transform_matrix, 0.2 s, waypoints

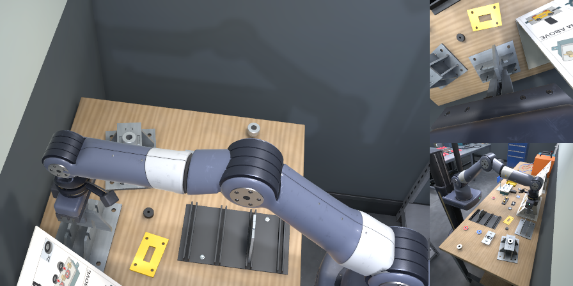R 694 -55 978, -1 1 -100, 8 100 1, 6. Base. Camera 413 516 2092, 2 -58 -81, -99 -11 6
matrix: -0.997 0.082 -0.008 0.694 0.082 0.997 0.006 -0.055 0.008 0.006 -1.000 0.978; gripper: 0.006
base: 0.000 0.000 0.000

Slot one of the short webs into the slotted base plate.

matrix: -0.999 0.038 -0.003 0.711 0.038 0.999 0.000 -0.052 0.003 0.000 -1.000 0.965; gripper: 0.000
